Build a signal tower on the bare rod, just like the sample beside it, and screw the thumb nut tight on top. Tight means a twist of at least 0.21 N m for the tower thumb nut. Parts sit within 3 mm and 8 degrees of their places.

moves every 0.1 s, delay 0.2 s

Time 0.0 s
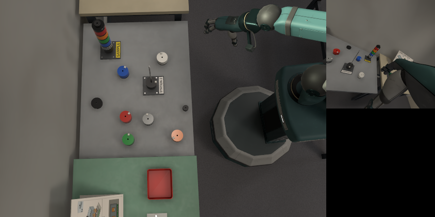C578 R550762371500600499412500547096t515488623i521606624m504606625e652682322

hold
B505500494
B516500479
B531499460
R496501501 B542498446
B546498441
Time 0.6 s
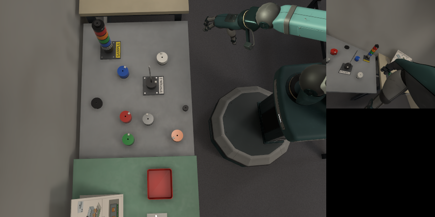C578 R548761375499600499414500550096t515488623i521606624m504606625e649682322

B541498447
B531499460
B516499479
R502500499
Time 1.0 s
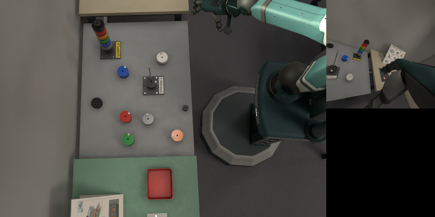C578 R537762391500600499423500564096t515488623i521606624m504606625e630681322

hold
hold
hold
hold
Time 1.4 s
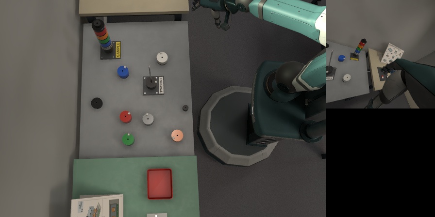C578 R537762392499600500424500565096t515488623i521606624m504606625e626681323

hold
R493508496499499501500t500503501i500497501m500496500
R484519491498498502500t500512501i500488501m500488500
R477529484497498502500m500488500
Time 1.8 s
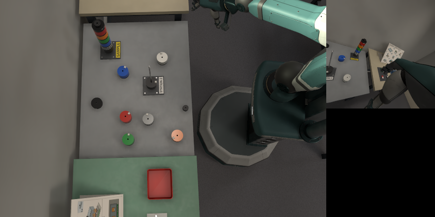C578 R537762392499600499424500565096t515488623i521606624m504606625e626681323

R475533478496498503500t500506500i500495500m500495500
R475536472496497504500t500504500i500497500m500496500
R476537469496497504500t500506501i500495501m500497500
R479537466495497504500t500502500i500497500
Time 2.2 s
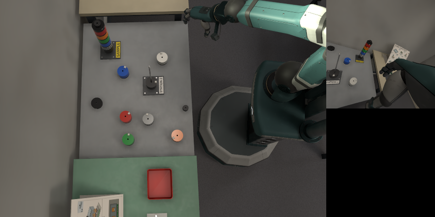C578 R527774385496600495422500563081t515499624i521595625m504595625e620680329

R481536463495497504500t500507500i500497500
R482535461495497505500t500498499i500503499
R483534460495497505500i500501500
R483535460494497504500
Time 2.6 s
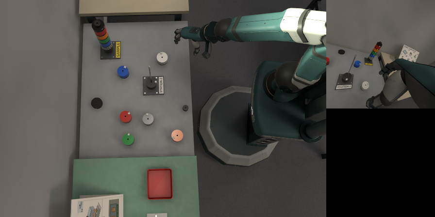C578 R519789372492599488419500559072t515504625i521590626m504592625e610680335

R483535460494497504500
R482535460494497504500
R481534461494497504500
R478534463494497504500
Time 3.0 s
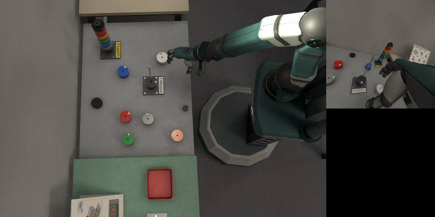C578 R512804356487597480417500555076t515501624i521592626m504592625e597682339

R476535464494497504500
R475536466494498504500
R475537468494498504500
R474537471494499504500
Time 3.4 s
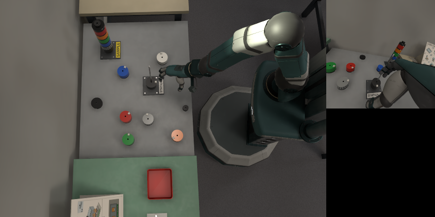C578 R503818342484595472415500552076t515501624i521592626m504592625e577688339

R473538473494500504500
R472539475494500504500
R473541476494500504500
R476540478495501504500
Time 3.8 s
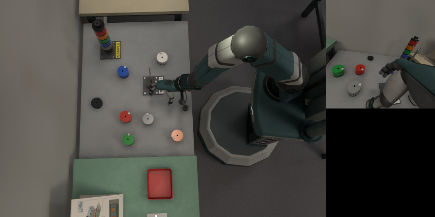C578 R492834330480591465414500551076t515501624i521592626m504592625e557701336

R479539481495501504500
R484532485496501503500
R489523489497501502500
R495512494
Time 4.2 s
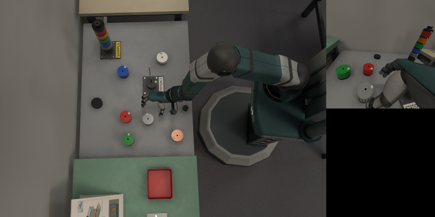C578 R482850321475588459414500551076t515501624i521592626m504592625e542718332

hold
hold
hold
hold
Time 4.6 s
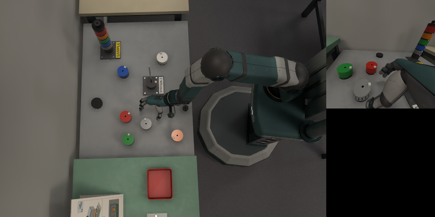C578 R480855319474586457415500552076t515501624i521592626m504592625e538725330

hold
R494499488500498500500
R489498476500495500500
R488501472500495500500
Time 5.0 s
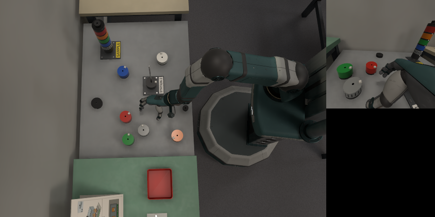C578 R480855319474586457414500552076t515501624i521592626m504592625e538725330

R490503476499496501500
R494503486
R498501494500499500500
R500500499
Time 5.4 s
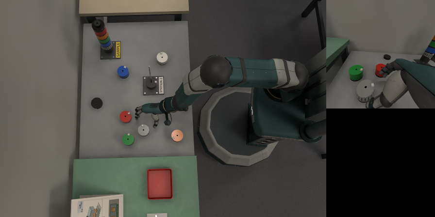C578 R476855308476586454411500546076t515501624i521592626m504592625e537726325

hold
hold
R497505494500499500500
R495511488500498500500
R495517487500498500500
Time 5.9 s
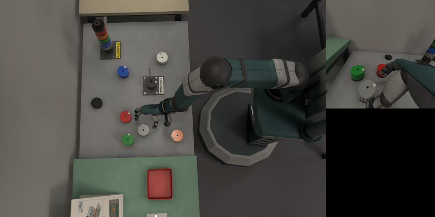C578 R475855308477586454411500545076t515501624i521592626m504592625e537727324

R496519489500498500500t500507501i500497500m500495500
R496518491500498501500
R496516493t500506500m500495500
R498510496t500504500i500497500m500495500
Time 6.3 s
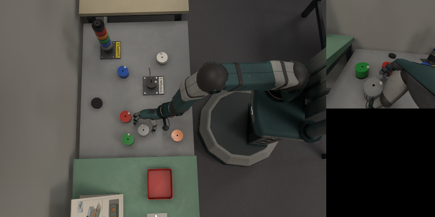C578 R474861303478586454410500543074t515502624i521591626m504591625e535733321

Rt500503500i500497500m500495500
R501500500500500500500t500504500m500495500
Ri500497500m500495500
Rt500503500i500497500m500495500
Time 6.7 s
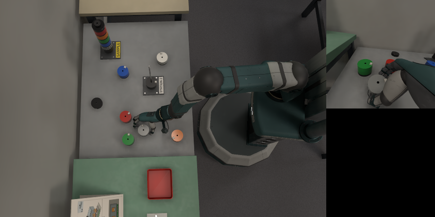C578 R472866301478586453409500542062t515509625i521587626m504585625e533737320

Rt500504500i500497500m500495500
Ri500497500m500495500
Rt500499500i500496500m500500499
hold
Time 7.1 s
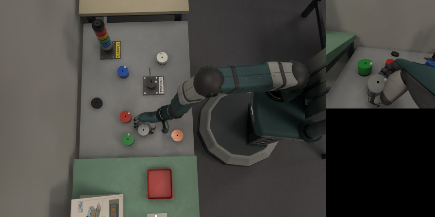C578 R473866301478586453409500542054t515512625i521583626m504579626e533737320

Ri500496500m500501500
Ri500495500
Ri500499500
Rt500506500i500498500m500499500
Rt500512499i500496499m500497499
R500497500t501515499i500492499m500496499
R500486501m500496499
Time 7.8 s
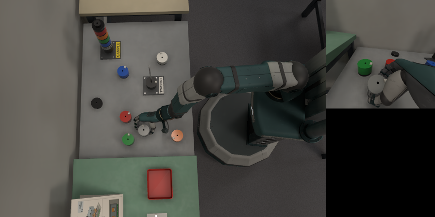C578 R473866301478586453409500542054t515510625i521579626m504580626e533737320

R499472503t501514498i500490498m500494499
R499459507500501500500t501513498
R500451511500502500500
R500448516500503500500i499491499
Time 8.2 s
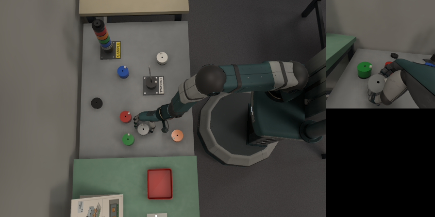C578 R472860301478586454409500542050t515514625i521579625m504579625e535732321

R501448520500504500500
R502449523500505499500
R502450525500505499500
R503452527500506500500
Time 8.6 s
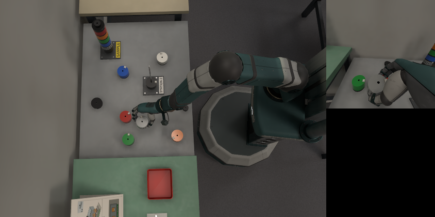C578 R473839308476586455411499546050t515513624i521578625m504578625e545715325

R504453530500506500500
R504455531500506500500
R504456534500507500500
R505458536500507500500
